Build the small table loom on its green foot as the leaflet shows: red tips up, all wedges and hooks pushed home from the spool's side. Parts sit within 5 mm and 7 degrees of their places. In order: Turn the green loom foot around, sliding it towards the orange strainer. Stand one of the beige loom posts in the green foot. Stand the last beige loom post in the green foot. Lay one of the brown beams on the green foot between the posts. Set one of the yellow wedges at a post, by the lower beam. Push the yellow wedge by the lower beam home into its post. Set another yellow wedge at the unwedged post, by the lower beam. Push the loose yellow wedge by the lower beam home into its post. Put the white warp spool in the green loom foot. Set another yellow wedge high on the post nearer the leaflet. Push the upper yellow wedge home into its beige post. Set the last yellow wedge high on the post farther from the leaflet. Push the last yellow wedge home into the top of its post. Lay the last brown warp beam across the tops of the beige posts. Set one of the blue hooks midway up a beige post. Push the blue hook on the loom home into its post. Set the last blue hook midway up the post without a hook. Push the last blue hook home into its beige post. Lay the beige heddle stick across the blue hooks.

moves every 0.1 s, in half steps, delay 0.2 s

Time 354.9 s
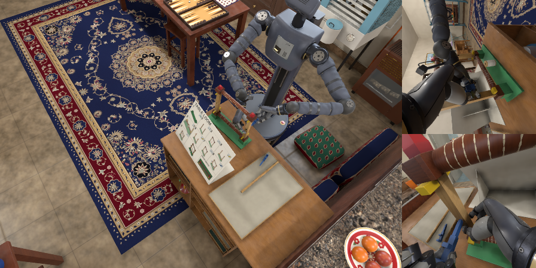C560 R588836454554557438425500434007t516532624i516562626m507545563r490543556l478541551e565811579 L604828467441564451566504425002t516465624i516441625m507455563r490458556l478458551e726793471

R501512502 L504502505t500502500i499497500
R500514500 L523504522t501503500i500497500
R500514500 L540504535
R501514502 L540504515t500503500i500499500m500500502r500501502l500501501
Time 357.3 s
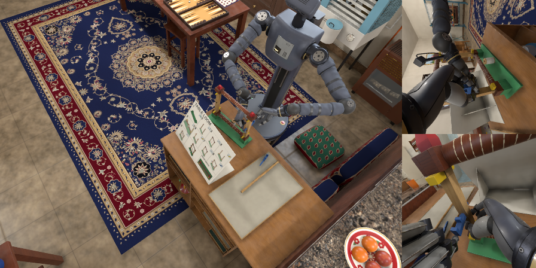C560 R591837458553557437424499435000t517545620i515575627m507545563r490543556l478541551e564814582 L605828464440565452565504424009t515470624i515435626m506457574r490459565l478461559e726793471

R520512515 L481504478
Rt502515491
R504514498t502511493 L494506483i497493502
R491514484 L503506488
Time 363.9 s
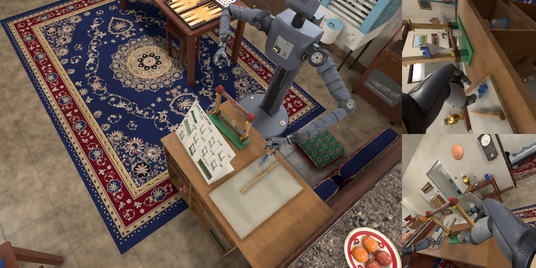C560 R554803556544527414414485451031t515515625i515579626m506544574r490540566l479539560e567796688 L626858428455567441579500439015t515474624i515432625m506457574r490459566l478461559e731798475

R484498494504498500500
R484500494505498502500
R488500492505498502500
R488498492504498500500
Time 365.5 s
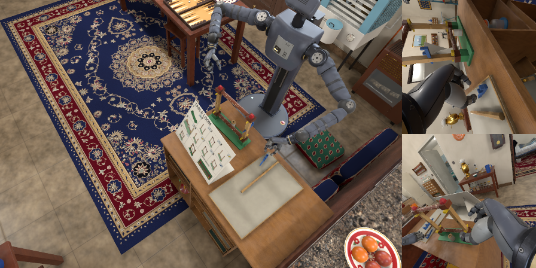C560 R539802543550546426419493441031t515515625i515579626m506544574r490540566l479539560e550783673 L626858428455567441579500439015t515474624i515432625m506457574r490459566l478461559e731798475

R503518395517494503500
R512520400512496503500
R519522410
R520522423
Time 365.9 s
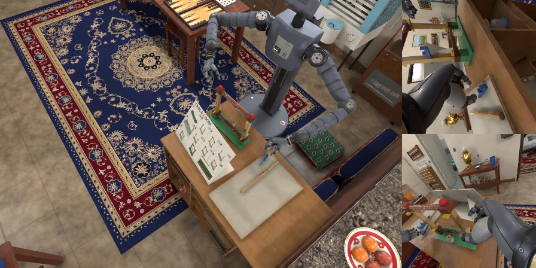C560 R539805522553556436423500436031t515515625i515579626m506544574r490540566l479539560e541790651 L626858428455567441579500439015t515474624i515432625m506457574r490459566l478461559e731798475

R519522439500502500500
R515518456
R512516468
R509512481e499498478
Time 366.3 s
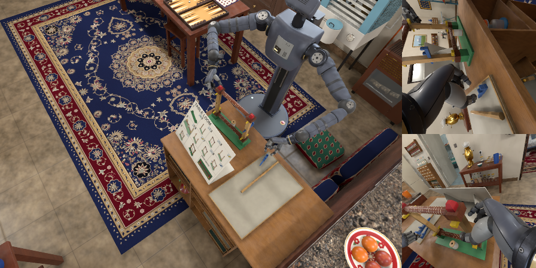C560 R543809506553557437423500436031t515515625i515579626m506544574r490540566l479539560e539795633 L626858428455567441579500439015t515474624i515432625m506457574r490459566l478461559e731798475

R503506492
hold
R500502500
hold
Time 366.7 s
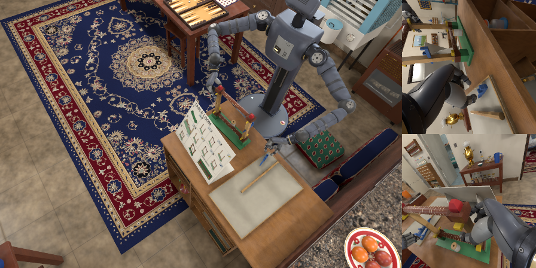C560 R544811503553557437423500436031t515515625i515579626m506544574r490540566l479539560e540796629 L626858428455567441579500439015t515474624i515432625m506457574r490459566l478461559e731798475

L502510499
L502524499
L502536499501502502500
L502540499
L500534500
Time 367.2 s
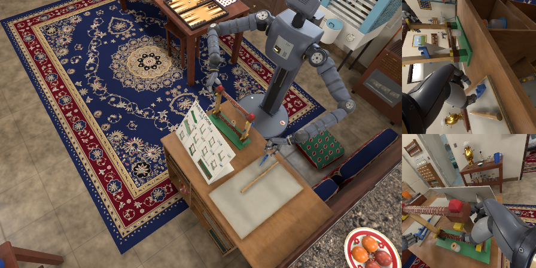C560 R544811502553557437423500436031t515515625i515579626m506544574r490540566l479539560e540796629 L626860428455567441579500439015t515474624i515432625m506457574r490459566l478461559e730799475

L500522500
L500512500
L500506500
L500504500
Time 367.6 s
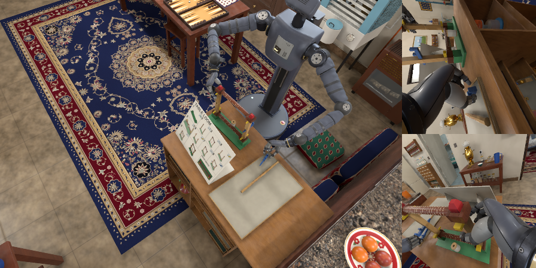C560 R544811502553557437423500436031t515515625i515579626m506544574r490540566l479539560e540796629 L626867428454567442578501438015t515474624i515432625m506457574r490459566l478461559e729804477

hold
hold
Lt500496500i500501500
Lt500494500i500503500
hold
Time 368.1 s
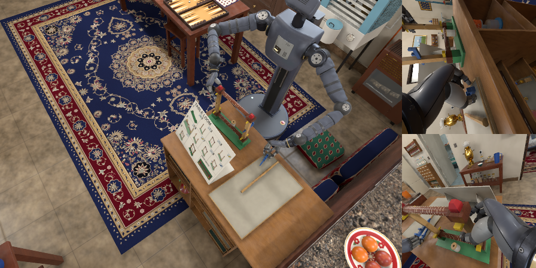C560 R544811502553557437423500436031t515515625i515579626m506544574r490540566l479539560e540796629 L626868428454567442578501438015t515474624i515432625m506457574r490459566l478461559e728805477

Lt500496500i500503500
Lt500496500i500498500
Lt500496500
Lt500496500
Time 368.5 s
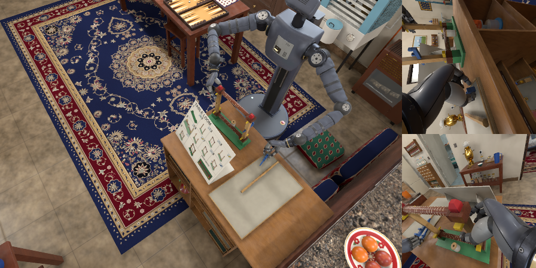C560 R544811502553557437423500436031t515515625i515579626m506544574r490540566l479539560e540796629 L626868428454567442578501438009t515469624i515433625m506457574r490459566l478461559e728805477

Lt499496500
Lt499496500i499499500
Lt500496500
Lt500496500
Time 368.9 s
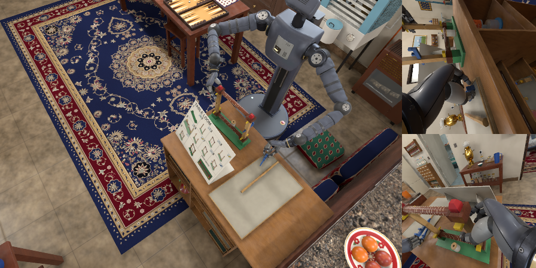C560 R544811502553557437423500436031t515515625i515579626m506544574r490540566l479539560e540796629 L626868428454567442578501438005t515464624i516431625m506457574r490459566l478461559e728805477

Lt500496500
Lt500498500
Lt501496498i501506499r500500499
Lt501492496i501510498m500500497r500500497l501500498
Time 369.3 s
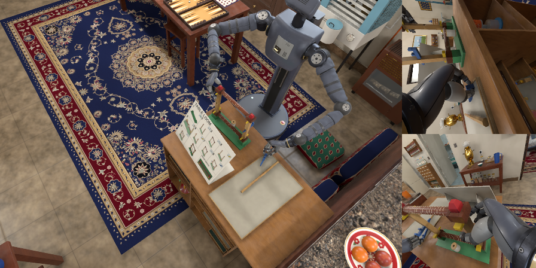C560 R544811502553557437423500436031t515515625i515579626m506544574r490540566l479539560e540796629 L626868428454567442578501438001t515460625i515431625m506457574r490459566l478461559e728805477

Lt502488495i502513497
Lt501489496m500500497r500500497l501499497
Lm500500497r500500497
Lm500500497l501500498
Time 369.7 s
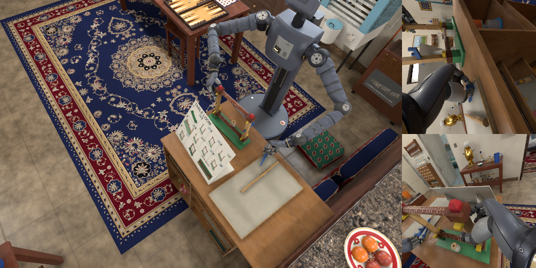C560 R544811502553557437423500436031t515515625i515579626m506544574r490540566l479539560e540796629 L626868428454567442578501438000t515458623i515433625m506456572r490459564l479461558e728805477

L502496499m500500497r500500497l500500498
L502488499m500500497l500500498
L500474500
L500462500m500500497r500499497l500499498
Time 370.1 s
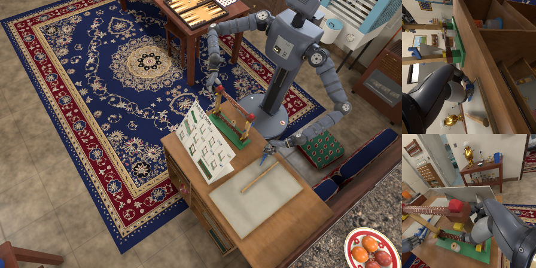C560 R544811502553557437423500436031t515515625i515579626m506544574r490540566l479539560e540796629 L626867428454567442578501438000t515457623i516433625m506456568r490459561l479460555e729804477

L500450500
L500446500e513454490
L502464499t502490496m500499498r500499498l500499498
L502488499
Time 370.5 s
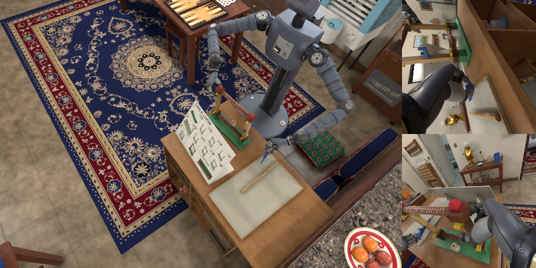C560 R544811502553557437423500436031t515515625i515579626m506544574r490540566l479539560e540796629 L626859428454567442578501438000t515457623i516433625m506456565r490459558l479459553e731799476

hold
hold
Rt500504500i500496500 L500484500
R501504502500498500500t500505500i500495500 L497466508
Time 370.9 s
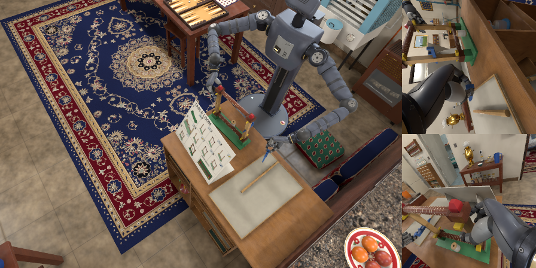C560 R544811502553557437423500436031t515515625i515579626m506544574r490540566l479539560e540796629 L626854428454567442578501438000t515457623i516433625m506455563r490458556l478458551e732795475

Rt500505500i500494500 L489462534502504499500
R498502501t500505500i500494500 L481468559507506497500
Rt500505500i500494500 L477476581509508496500
Rt500505500i500494500 L476484594510508498500
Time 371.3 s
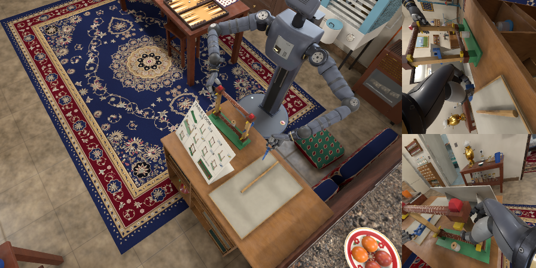C560 R545811503553557438424500435025t515519625i515574626m506544574r490540566l479539560e540796629 L625848431453567443578501437000t515457623i516433625m506455563r490458556l478458551e733792475

Rt500505500i500494500 L482488600508508499500
Rt500505500i500494500 L484490601507508497500
Rt500506500i500494500 L487490602507508497500
Rt500506500i500493500 L487492602507508497500
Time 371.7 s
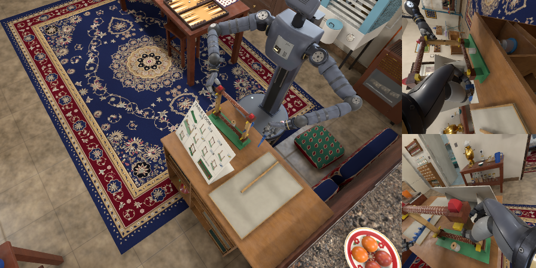C560 R544811502553557438424500435016t515525625i516567626m506544574r490540566l479539560e540796629 L620843451452572450574503433000t515457623i516433625m506455563r490458556l478458551e734788474

Rt499505500i500493500 L487492602505506498500t503491497i501511497r499499499
Rt500509497i501490497l500500499 L487490602504506498500
R500508500t502525490i504475489m500500497r500500498l500500497 L484490601503506497500
R500514500t505539481i508463479r500500497 L482490600503506497500
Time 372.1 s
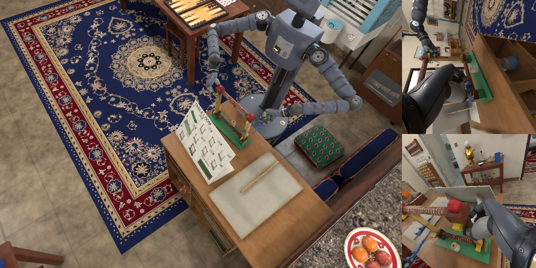C560 R544811502553557437424500435010t515529625i515563627m506544574r490540566l479539560e540796629 L618841474451575456570504429000t515458623i516433625m506455563r490458556l478458551e734789474

Rt505542478i508461476m500500497l501500497 L477488600504506498500t500489496
Rt505542478i509460476m500500497r500500497l501501498 L472486598502506499500e443546491
Rm500500497r500500497l501501498 L461486594500506500500
R500510500t504541479m500500497l500500498 L449484587498506501500
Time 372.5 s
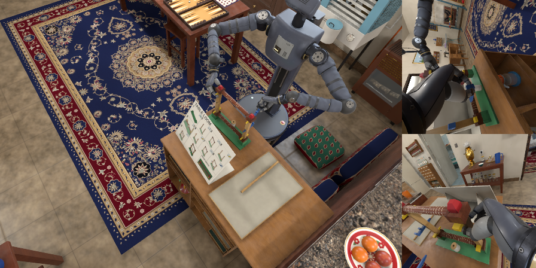C560 R544811502553557437424500435007t516531624i516561626m506544571r491540563l479539557e540796629 L614838497450577460567505426000t517458624i515434625m506455563r489457556l478458551e728797473

Rt504540479m500500497r500500497l500500498 L434482572495506504500
L420482556495506509500
Rm500500497r499501497l500501498 L409482537496506511500
L404480521496506515500
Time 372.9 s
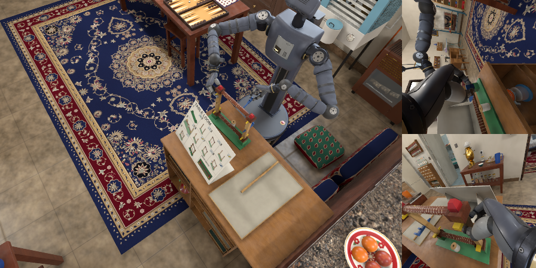C560 R544811502553557437424500435006t516532624i516562626m506544568r491540560l479540554e540796629 L603834516447575461564504423000t516458624i515434625m506455563r489457556l478458551e708811473

Rm500500497l500501498 L406478511497506519500
L417480505499504518500
Rm500501498r500501499 L434488495499504513500
L451498485
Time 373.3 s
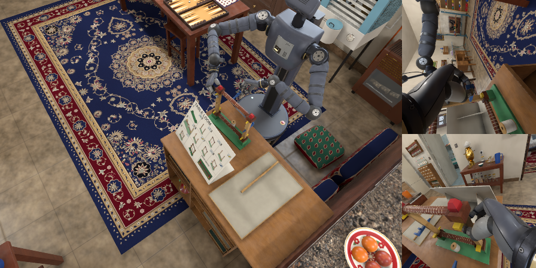C560 R544811502553557437424500435006t516532624i516562626m506544565r490541557l478541552e540796629 L582829522438568461560508420000t516458624i515434625m506455563r489457556l478458551e687817476

L467504480502502504500
L477508482
Rr500502499 L488506488
hold
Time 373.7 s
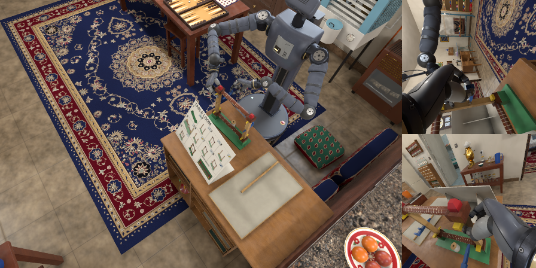C560 R544811502553557437424500435007t516532624i516562626m506545563r490542557l478541551e540796629 L570827520433565462557512419000t516458624i515434625m506455563r489457556l478458551e680817477

L499502498
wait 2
Lt500490496
hold
L498504501
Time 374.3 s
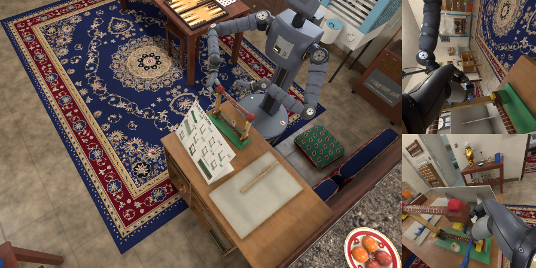C560 R544811502553557437424500435007t516532624i516562626m506545563r490543556l478541551e540796629 L568827518433564463557513419000t516458624i515434625m506455563r489457556l478458551e680817477

hold
L499504498
hold
hold
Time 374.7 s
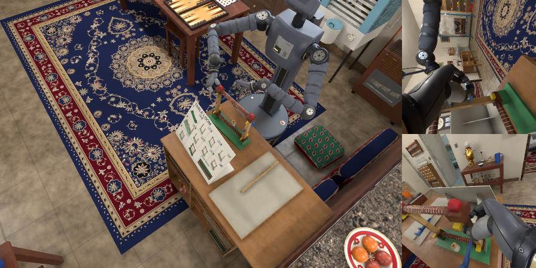C560 R544811502553557437424500435007t516532624i516562626m506545563r490543556l478541551e540796629 L568827518433564463557513419000t515458624i515434625m506455563r489457556l478458551e679817477

L494502496494502496500
L487502491490504493500
L484502490
L486502489499502498500
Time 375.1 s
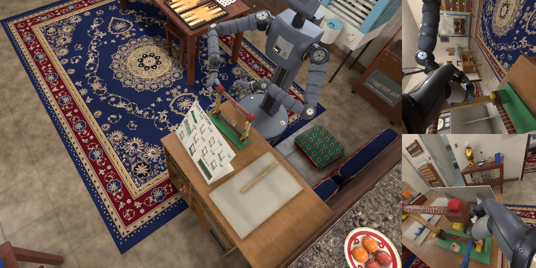C560 R544811502553557437424500435007t516532624i516562626m506545563r490543556l478541551e540796629 L568827518434564462557510418000t515458624i515434625m506455563r489457556l478458551e679816476

L488504488
L488502488
L490502492
hold
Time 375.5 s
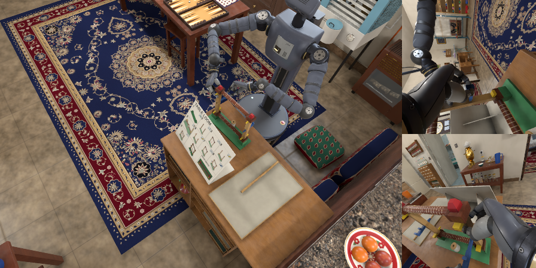C560 R544811502553557437424500435007t516532624i516562626m506545563r490543556l478541551e540796629 L565827515434565462555507417000t515458624i515434625m506455563r489457556l478458551e676813475

Rt504538481i509458475
hold
L498504496
hold
Lt499493498i501508498
R503512501 L499504498t500498499i501503499
R503514501 L500502500t500501500i500499500
